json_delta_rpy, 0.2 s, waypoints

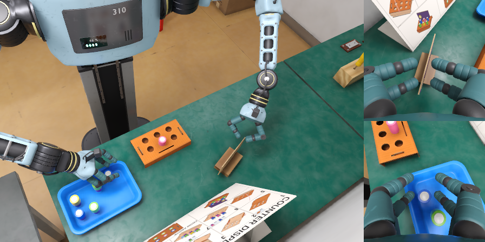R 351 -95 81, 9 68 -73, 99 -14 0, 34, tips 19 -25 131, 19 26 131, -19 26 131, -19 -26 131. L 421 340 129, 53 -53 -67, -71 -70 0, 18, tips 18 17 109, 19 -17 109, -19 -17 109, -19 17 109. Base. Camera 749 -89 974, -47 27 -84, 37 92 9

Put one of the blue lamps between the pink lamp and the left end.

{"right": {"position": {"x": 0.4, "y": -0.5, "z": -18.3}, "rotation": {"roll": -0.1, "pitch": -0.1, "yaw": 0.0}, "grip": 0.26, "thumb": {"thumb_x": 0.0, "thumb_y": 3.8, "thumb_z": -1.0}, "index": {"index_x": 0.0, "index_y": -4.8, "index_z": -1.5}, "middle": {"middle_x": 0.0, "middle_y": -5.3, "middle_z": -1.5}, "ring": {"ring_x": 0.0, "ring_y": 5.3, "ring_z": -1.5}}, "left": {"position": {"x": 0.3, "y": -0.1, "z": -0.1}, "thumb": {"thumb_x": 0.0, "thumb_y": 0.3, "thumb_z": -0.1}, "index": {"index_x": 0.0, "index_y": -0.1, "index_z": -0.1}, "middle": {"middle_x": 0.0, "middle_y": -0.9, "middle_z": 0.8}, "ring": {"ring_x": 0.0, "ring_y": 0.3, "ring_z": 0.1}}, "base": {"forward": 0.0, "left": 0.1, "turn_left": 0.0}}
